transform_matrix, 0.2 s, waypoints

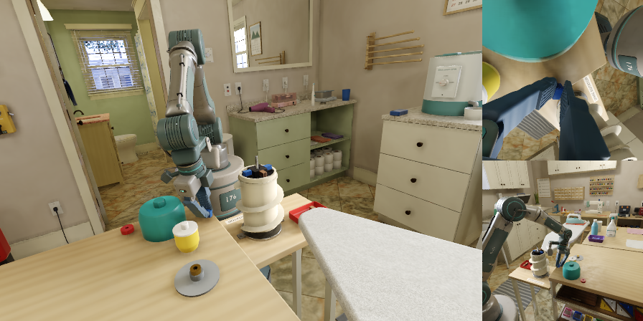R 425 -308 131, -13 23 -96, -46 85 26, 12. Camera 947 -611 481, -71 62 -34, 68 73 -9
matrix: -0.878 -0.460 -0.131 0.425 -0.479 0.848 0.228 -0.308 0.006 0.263 -0.965 0.131; gripper: 0.012

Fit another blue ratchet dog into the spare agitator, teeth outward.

matrix: -0.892 -0.436 -0.118 0.425 -0.451 0.864 0.221 -0.301 0.005 0.251 -0.968 0.157; gripper: 0.008
